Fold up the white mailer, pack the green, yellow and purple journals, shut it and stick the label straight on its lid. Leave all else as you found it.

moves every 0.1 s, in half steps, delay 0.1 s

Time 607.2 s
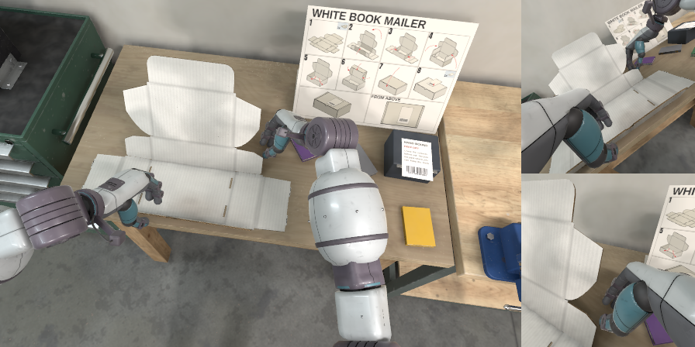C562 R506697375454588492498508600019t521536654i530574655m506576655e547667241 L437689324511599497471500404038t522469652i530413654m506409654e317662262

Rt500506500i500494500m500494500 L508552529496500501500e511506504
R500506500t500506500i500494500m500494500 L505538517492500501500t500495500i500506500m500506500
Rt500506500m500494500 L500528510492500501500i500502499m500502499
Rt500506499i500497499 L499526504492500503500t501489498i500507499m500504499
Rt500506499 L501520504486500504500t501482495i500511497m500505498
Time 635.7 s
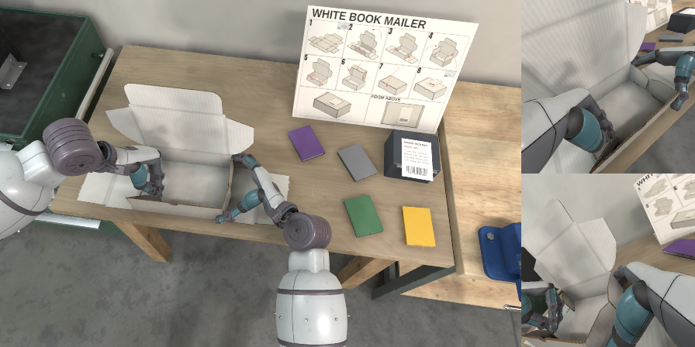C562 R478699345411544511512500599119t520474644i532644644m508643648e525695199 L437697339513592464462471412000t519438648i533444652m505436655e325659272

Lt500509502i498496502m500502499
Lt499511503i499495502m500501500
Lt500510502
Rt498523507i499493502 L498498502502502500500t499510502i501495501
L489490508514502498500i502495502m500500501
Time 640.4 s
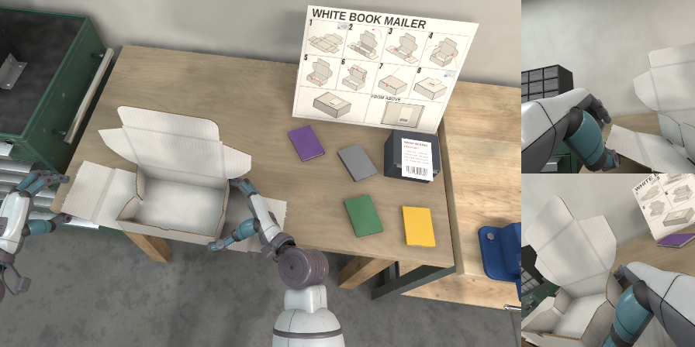C562 R476701327411544513514498599119t528474644i532644643m508644647e524697181 L385691334543563565519564425060t521483654i530402655m505402655e284656202

L524454511477502469500t501502500i500497500m500497500e480464541
L534462511474506474500t501502500e476456558
L542466512471510480500i500498500
L550472509470514486500
L561476503474514504500e499468575
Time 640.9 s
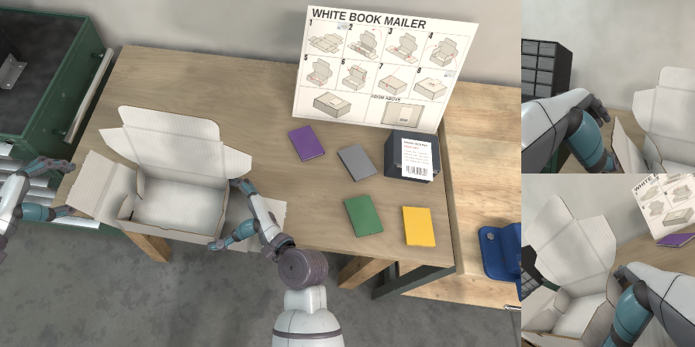C562 R476701327411544514514499599119t528474644i532644643m508644647e524698181 L396679336563564544526536411066t521486653i530400655m505399655e278644218

L568486494479514521500t502501500i500498500m500499500e517494570
L565492490487518532500m500498500e522502567
L555498490495520535500e518496566
L542498494501522532500t502502501
L532500497503522530500
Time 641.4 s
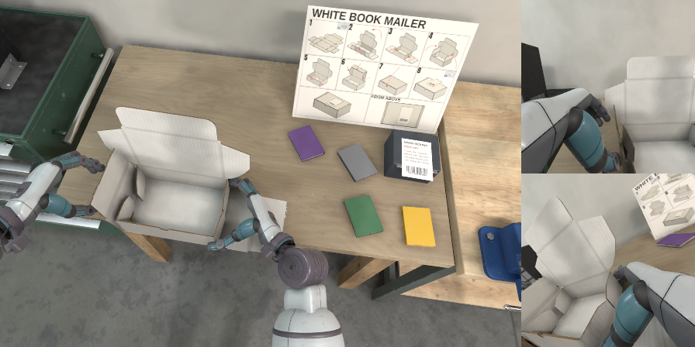C562 R475701327411544513514499599119t528474644i533644643m508644647e524697181 L410678332550582529503532405068t521486653i530398655m505397655e283642236

L526500500506524529500t502502501
L526502498506526527500t501503500i500498500m500499500
L522502501506530525500t501503500m500498500
L521502503505532521500t499501500
L517504506507534517500i500499500
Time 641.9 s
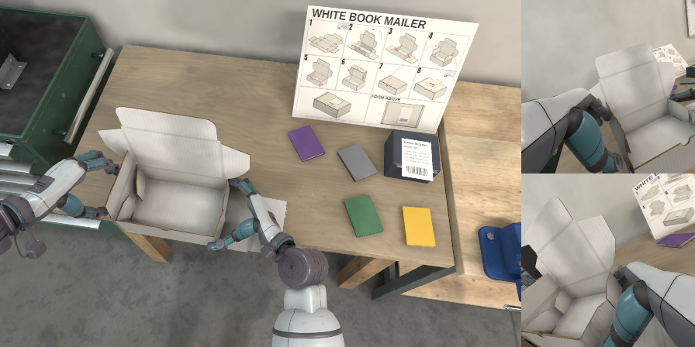C562 R475701327411544513514499599119t528474644i533644643m508644647e524697181 L416679332535591524471535411073t523489654i529396655m505396655e285637246

L515504508506536515500
L513504508504536514500i501500500
L513504508504536514500
L513508508504538512500
L516508510503538510500i502500500e504452540
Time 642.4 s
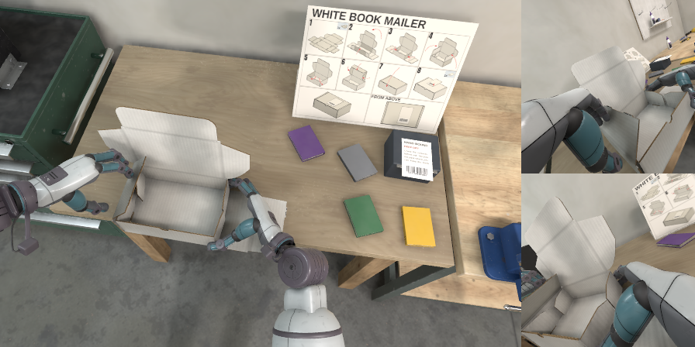C562 R475701327411544513514499599119t528474644i533644643m508644647e524697181 L419680333529594519439534428073t522489654i529396654m505396655e284628254

L514510512503538508500
L512512514503540506500
L512516514503538504500
L513514516502536502500
L513514516502534500500
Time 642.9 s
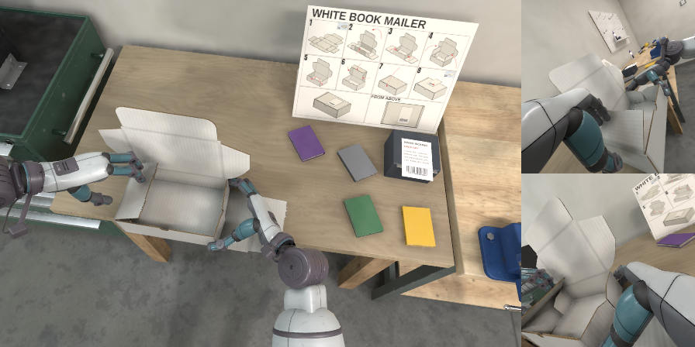C562 R475701327411544513514499599119t528474644i532644643m508644647e524697181 L422682335530594514419533452073t522489654i530396654m505396655e286618262

L513514518502532500500
L511518519502534502500t499499500i500503501m500503500e526522524
L513522518503538504500t499495499i499505500m500505499
L515530516501538504500t500492500i499505500m500505500
L515542518499538508500t500496500m500505500
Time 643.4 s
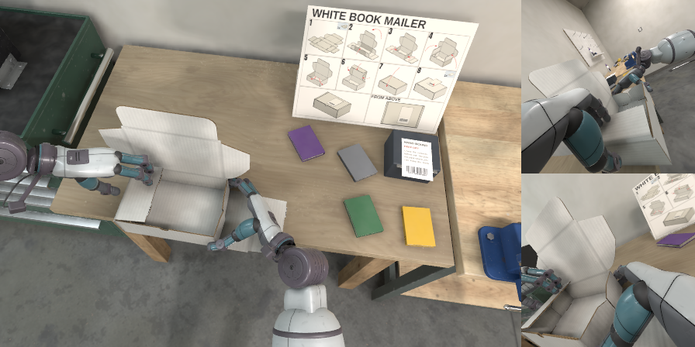C562 R475701327411544513514499599119t528474644i532644643m508644647e524697181 L425686340533594507408534481066t521486653i530399655m505399654e292619270

L512546514497532509500t500496500i500504500m500504501
L507530507497518507500t500501500i500501500m500500501
L500514502499506504500t500495500i500503500m501501500
hold
hold
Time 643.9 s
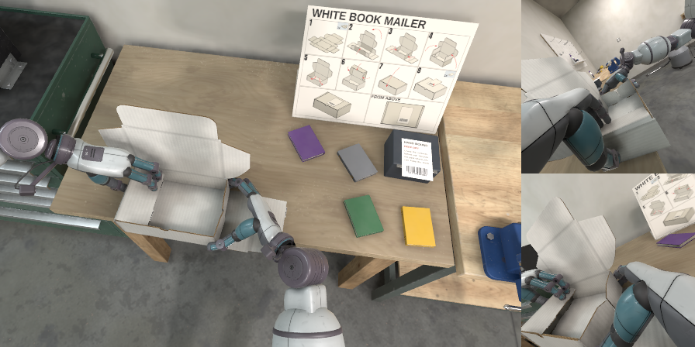C562 R475701327411544513514499599119t528474644i533644643m508644647e524697181 L427692341530595501405530499058t521481654i530404655m506401655e300626276

L497510505500502510500
L497514507499504518500m500502500
L497516509499504522500
L497516509500504524500
L497516509499506522500e523476531
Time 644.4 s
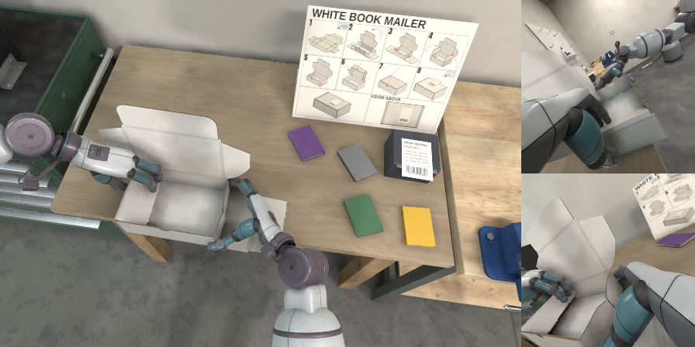C562 R475701327411544513514499599119t528474644i533644643m508644647e524697181 L426695342519598500402519502054t522478654i530405655m506402654e303623279

L497514507499506522500
L495512505499502520500t500496499i500505499m500505499
L494512503500500516500
L492512503500500514500m500505500
L492510503500500514500t500498500i500504500m500504500
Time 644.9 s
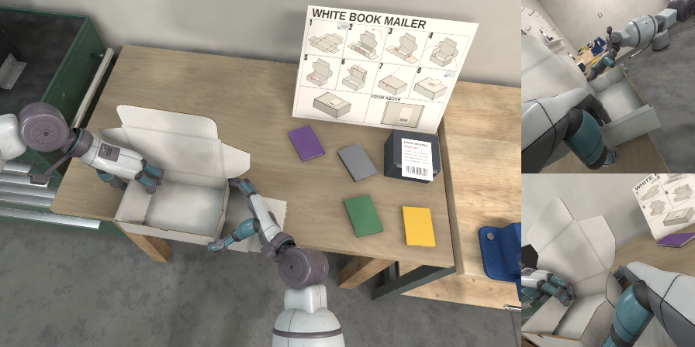C562 R475701327411544513514499599119t528474644i533644643m508644647e524697181 L424698343502600500400502505048t522475653i530408654m506405654e307619285

L496510501500500514500t500498500
L500510502500500512500t500498500i500503500m500503500
Lt500498500i500503500m500503500
Lt500498500i500503500m500503500
Lt500498500i500503500m500503500
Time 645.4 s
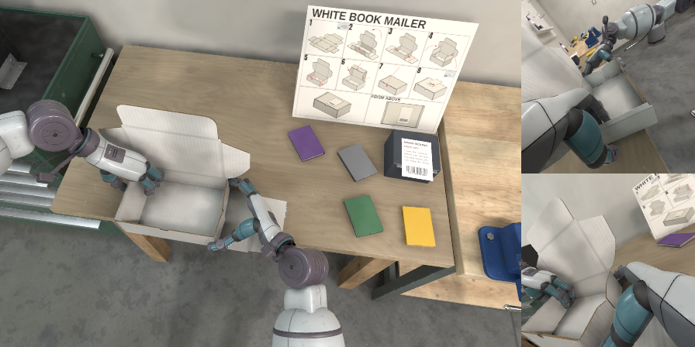C562 R475701327411544513514499599119t528474644i533644643m508644647e524697181 L423699343493600500400493505042t522472653i530411654m506408654e310617288

Lt500497500i500503500m500503500
Li500503500m500503500
Lt500498500i500503500m500504500
Lt500497500i500504500m500504500
Lt500496499i500505499m500505499
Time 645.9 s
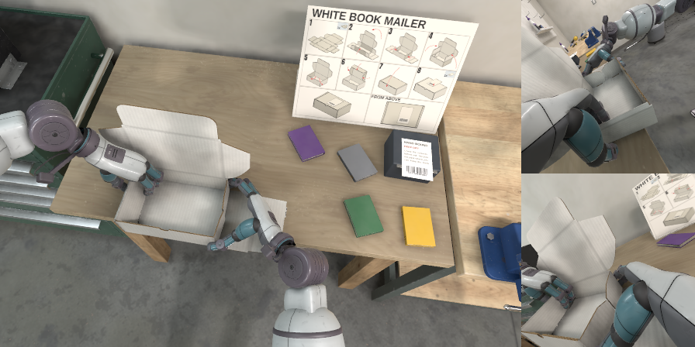C562 R475701327411544513514499599119t528474644i533644643m508644647e524697181 L423699343493600500400493505037t522469653i530413654m506411654e310617288

Lt500495499i500505499m500505499
Lt500495499i500506499m500505499
Lt500495499m500505499
Lt500495499i500506499m500505499
Lt500495499i500506499m500505499
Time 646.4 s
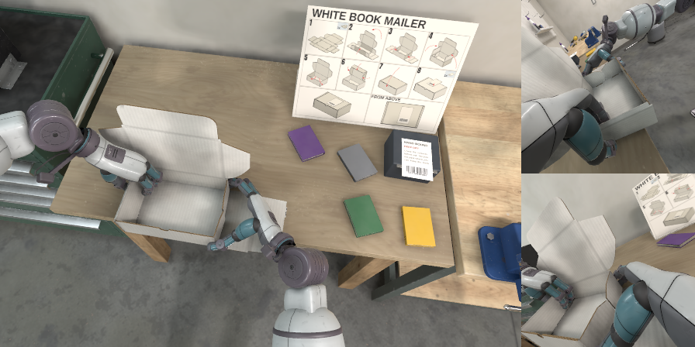C562 R475701327411544513514499599119t528474644i533644643m508644647e524697181 L423699343493600500400493505024t522461651i530419654m506415654e310617288

Lt500495499i500507499m500505499
Lt500495499m500505499
Lt500495499i500507498m500505499
Lt500494499i500507498m500505499
Lt500494499i500508498m500505499
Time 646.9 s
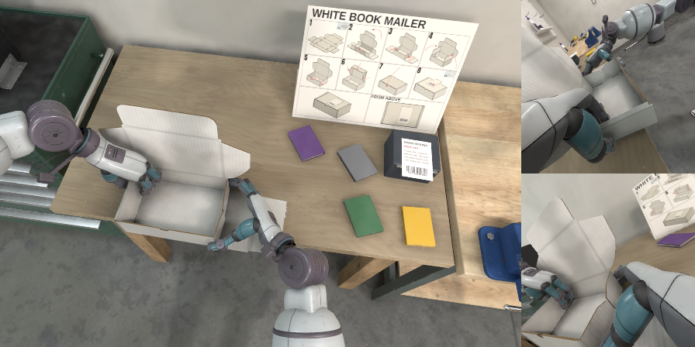C562 R475701327411544513514499599119t528474644i533644643m508644647e524697181 L423699343493600500400493505015t522456650i530423653m506419654e310617288

Lt501493498i500508498m500506499
Lt501492498i500509498
Lt501490497i499509497m500507498
Lt501489497i499510497
Lt501488497i499511497m500507498
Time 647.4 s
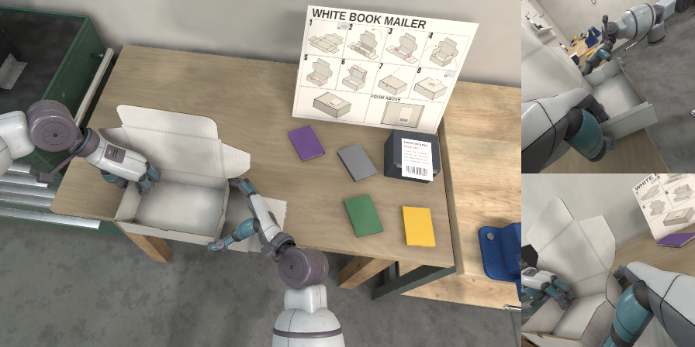C562 R475701327411544513514499599119t528474644i533644643m508644647e524697181 L423699343493600500400493505011t522454651i530425653m506422654e310617288

Lt501487496m500508498
Lt501486495i500512496
Lt502484495i500513496m501509497
Lt502483494i500514495m501509496
hold
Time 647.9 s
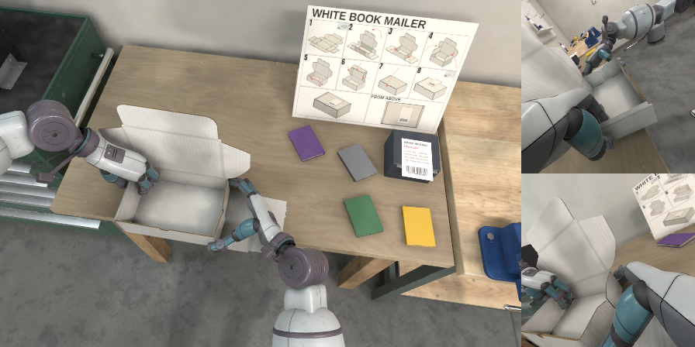C562 R475701327411544513514499599119t528474644i533644643m508644647e524697181 L423699343493600500400493505009t522453651i529426654m506423654e310617288

Lt502481493i500515495m500510496
Rt495520507i498488505m499490502
R498512500t499506503i499496502m499497501 Lt502479492i500516494m501511496
R500510500t500500499i500500499m500501500
R500506500t499500499i500500499m500501499 Lt502477491i499517494m501511496
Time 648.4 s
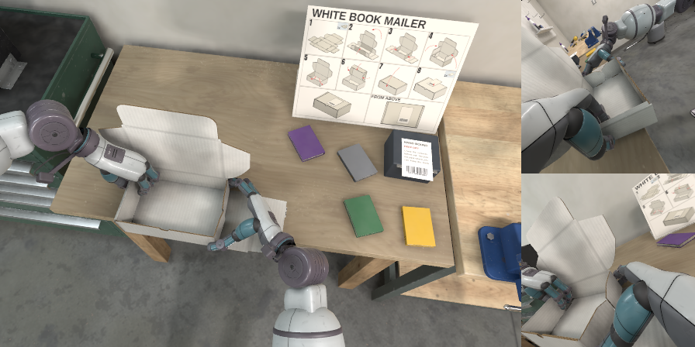C562 R476701327411544513514499599119t529473644i533645643m508645647e524697181 L423699343493600500400493505007t522453651i530427654m506424654e310617288

R500502502t498500499i499500499
Rt498499499i499501500m500500499 Lt502476490i499518493m500512495
R508500499t496496499i500503498m500502498
R545498491t497491495i499508494m499507493
R582492483t496492493i498510491m498509490
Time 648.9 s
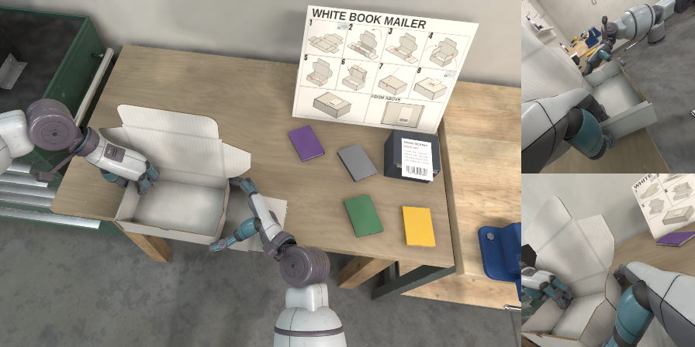C562 R479701327411544512514500599119t526467641i533649639m508649643e527696181 L423699344493600500400493505006t523452651i531428654m506424655e310617288

R585468471498500490500t497496496i498506495m498506494
R557440461497500480500t497501500i498499502m498497503e559472477
R516418457495498470500t498507505i499493507m499491508e554472484
R480416459495498464500t499510507i499490509m500488510 Lt501482494i499514495m500510496
R439430471496500462500t499510507i500489509m500488509 Lt501486495i499512495m500509496
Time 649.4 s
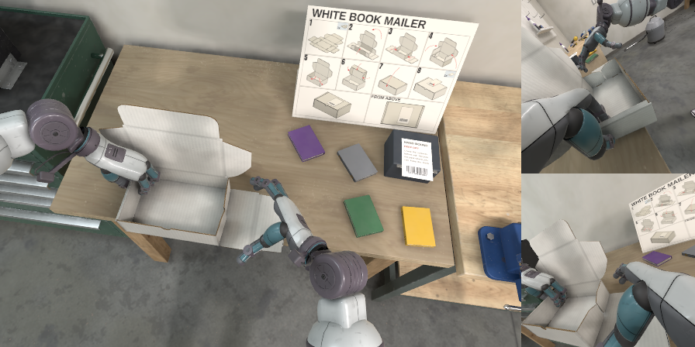C562 R490686317422561511514500599119t522468641i530649640m506646645e541690176 L423699344493600500400493505006t523452651i531428654m506424655e310617288

R408450482497502464500i500489508m500488507
R391460490497502466500t500504502i500488508m500488507 Lt501485494
R388466495497502466500t500502501i500488507m500495503e453522580 Lt501483493i499513495
R386474495499502468500t500503502i500493504m500496503e440522582 Lt502480492i499515494m501510495
R386482493500502472500t500505503i500494503m500498501 Lt502477491i499517494m501511495
